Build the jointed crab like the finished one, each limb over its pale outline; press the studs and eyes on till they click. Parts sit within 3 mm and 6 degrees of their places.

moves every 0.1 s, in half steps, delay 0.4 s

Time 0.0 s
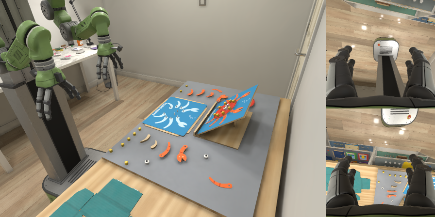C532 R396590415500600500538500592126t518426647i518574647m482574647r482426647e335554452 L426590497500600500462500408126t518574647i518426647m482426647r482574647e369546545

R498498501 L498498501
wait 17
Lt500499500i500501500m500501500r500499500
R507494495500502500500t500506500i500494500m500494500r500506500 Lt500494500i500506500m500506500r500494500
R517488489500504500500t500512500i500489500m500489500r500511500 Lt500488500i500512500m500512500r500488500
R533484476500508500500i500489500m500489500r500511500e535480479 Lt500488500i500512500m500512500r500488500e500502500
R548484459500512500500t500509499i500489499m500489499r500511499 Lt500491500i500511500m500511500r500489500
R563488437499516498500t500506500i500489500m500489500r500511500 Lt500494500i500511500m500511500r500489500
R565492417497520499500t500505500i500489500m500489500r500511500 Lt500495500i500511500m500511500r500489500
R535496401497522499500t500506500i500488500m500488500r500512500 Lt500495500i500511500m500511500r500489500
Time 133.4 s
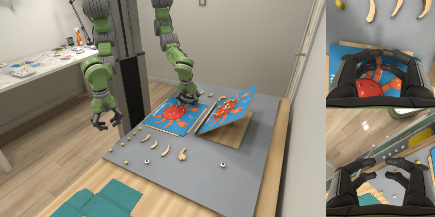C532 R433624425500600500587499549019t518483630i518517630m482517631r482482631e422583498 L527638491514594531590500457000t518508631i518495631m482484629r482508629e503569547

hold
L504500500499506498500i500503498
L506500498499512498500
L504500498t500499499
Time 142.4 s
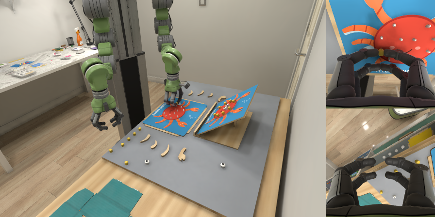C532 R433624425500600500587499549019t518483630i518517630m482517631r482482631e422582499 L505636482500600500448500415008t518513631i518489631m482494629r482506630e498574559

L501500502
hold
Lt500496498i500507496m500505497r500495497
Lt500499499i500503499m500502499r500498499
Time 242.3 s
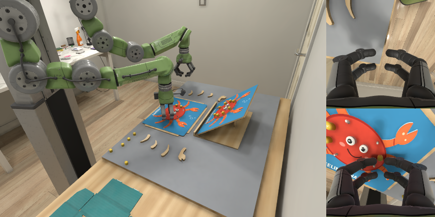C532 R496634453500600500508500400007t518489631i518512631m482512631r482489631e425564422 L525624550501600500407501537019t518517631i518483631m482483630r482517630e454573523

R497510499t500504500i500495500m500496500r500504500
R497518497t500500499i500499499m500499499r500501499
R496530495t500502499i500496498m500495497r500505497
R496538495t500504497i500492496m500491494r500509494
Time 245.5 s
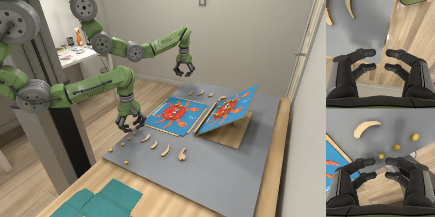C532 R456635432501600500412501452019t518482631i518517631m482517631r482482631e383574404 L525624550501600500407501537019t518517631i518483631m482483630r482517630e454573523

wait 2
R499510498
R500520496501500502500
R500520496
R498518496
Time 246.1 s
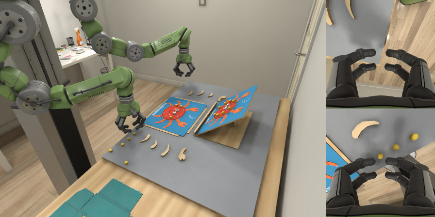C532 R456635432500600500412500452019t518482631i518517631m482517631r482482631e383574404 L525624550501600500407501537019t518517631i518483631m482483630r482517630e454572523

R497512497
R497506499
hold
hold
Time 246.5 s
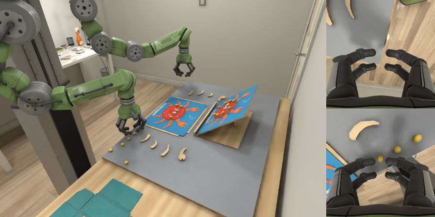C532 R456639431499600500412500452019t518482631i518517631m482517631r482482631e384576404 L525624550501600500407501537019t518517631i518483631m482483630r482517630e454572523

hold
Rt500505500i500495500m500495500r500505500
hold
R497500499t500505500i500495500m500495500r500505500
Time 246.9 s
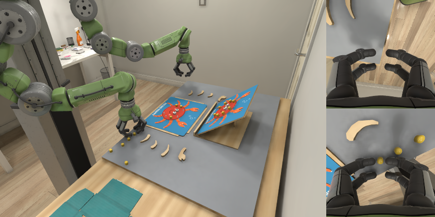C532 R456640431499600500412500452019t518482631i518517631m482517631r482482631e384576404 L525624550501600500407501537019t518517631i518483631m482483630r482517630e454572523

Rt500504500i500495500m500495500r500505500
Rt500498500i500500499m500495500r500505500
Rm500495500r500505500
Ri500500499m500495500r500505500
Rt500501499m500499499r500501499
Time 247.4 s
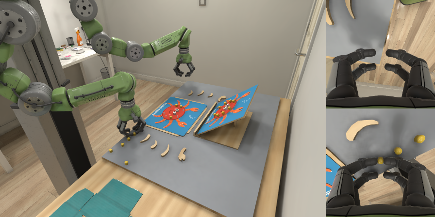C532 R456640431500600500412500452010t518487631i518513631m482512631r482488631e384576404 L525624550501600500407501537019t518517631i518483631m482483630r482517630e454572523

R499500498t500504499i500496499m500497498r500503498
Rt500506498i500492497m500494496r500506496
Rt500506497i500491496m500493496r500508496
Rr500507496
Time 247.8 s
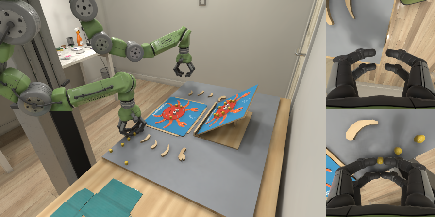C532 R456640431499600500412500452012t518486631i518513630m482507631r482492631e384576404 L525624550501600500407501537019t518517631i518483631m482483630r482517630e454572523

R497494499t500506497i500491496m500493496r500507496
R497488499
R502478504
R510470509500496500500
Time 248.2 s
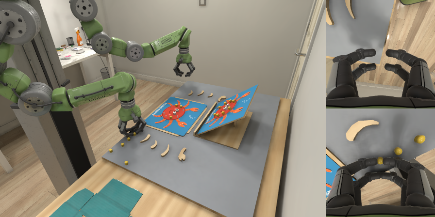C532 R456640431499600500412500452008t518488630i518512630m482506629r482494630e384576404 L525624550501600500407501537019t518517631i518483631m482483630r482517630e454572523

R525468518500486500500
R538474530500478500500
R555482544500470500500
R574490558500460500500
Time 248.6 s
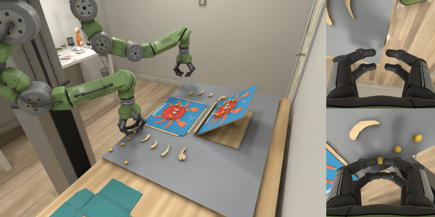C532 R458635432499600500413500450008t518488630i518512630m482506629r482494630e385575405 L525624550501600500407501537019t518517631i518483631m482483630r482517630e454572523

R584496567500454500500
R587500570501454497500
R580500564501458497500
R564500551501466497500
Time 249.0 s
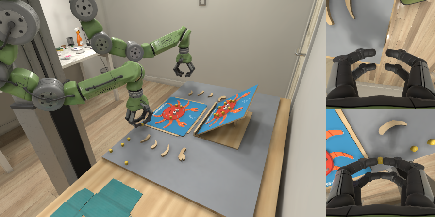C532 R471632443499600500429499430008t518488630i518512630m482506629r482494630e399574410 L525624550501600500407501537019t518517631i518483631m482483630r482517630e454572523

R545502536503474497500
R526506522504484498500
R513506510502492499500
R503506503
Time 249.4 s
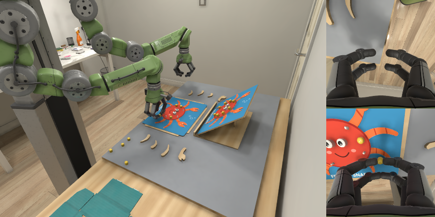C532 R486633455499600499449499414008t518488630i518512630m482506629r482494630e417571420 L526624550501600500407501537019t518517631i518483631m482483630r482517630e454572522

R500504500
R499502498
R497502499
hold
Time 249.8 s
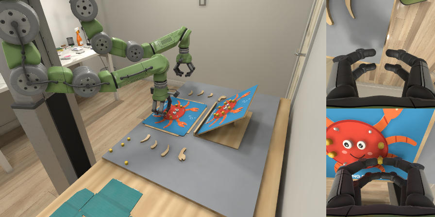C532 R490634458499600500456500410008t518488630i518512630m482506629r482494630e422570423 L525624550501600500407501537019t518517631i518483631m482483630r482517630e454572522

hold
hold
R497502497
R495506498499498498500
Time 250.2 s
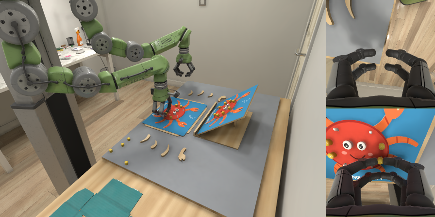C532 R490635459499600500456500410008t518488630i518512630m482506629r482494630e422571423 L525624550501600500407501537019t518517631i518483631m482483630r482517630e454572522

R495508498
R497508499
R497506499
R497504499
R497502499
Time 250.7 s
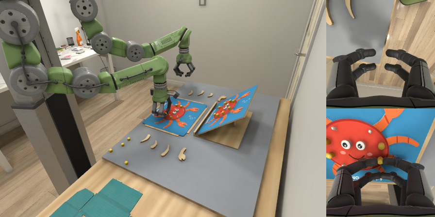C532 R490636458500600500457500410008t518488630i518512630m482506629r482494630e421571423 L525624550501600500407501537019t518517631i518483631m482483630r482517630e454572522

hold
hold
Rt500503498i500496498m500496498r500504498
Rt500499500i500499500m500499500r500501500
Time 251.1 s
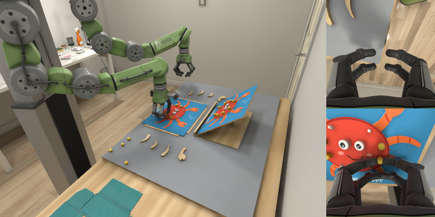C532 R490637458500600500457500410008t518488630i518512630m482506629r482494630e421572423 L526624550501600500407501537019t518517631i518483631m482483630r482517630e454572522

Ri500501500m500501500r500499500
Rt500498500i500501500m500502500r500498500
Rt500498500i500502500m500502500r500498500
Rt500497500i500503500m500503500r500497500
Rt500497500i500504500m500503500r500497500
